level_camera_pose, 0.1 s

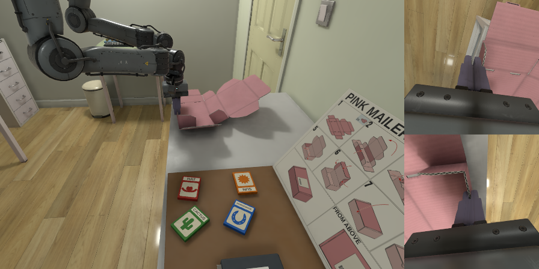R -102 436 775, 1 100 0, -98 1 -19, 2. L -164 420 987, 0 100 0, 98 0 18, 5. Base. Camera 495, 0 58 81, 100 0 0
R475609444501600500402501481002 L459605497500600500598500518005 B500500500

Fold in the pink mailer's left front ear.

R474609444500600500402500481000 L464609499500600500598500518007
